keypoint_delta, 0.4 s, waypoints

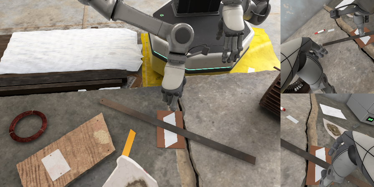R 134 657 474, 17 98 -8, -41 0 -91, 26, tips 15 21 122, 17 80 123, 7 47 80, -11 44 71. L 298 553 646, 0 100 0, -9 0 100, 104, tips 9 10 133, 25 -112 135, 7 -113 135, -11 -113 131. Camera 765, 0 79 62, 100 0 0

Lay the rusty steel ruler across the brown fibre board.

done
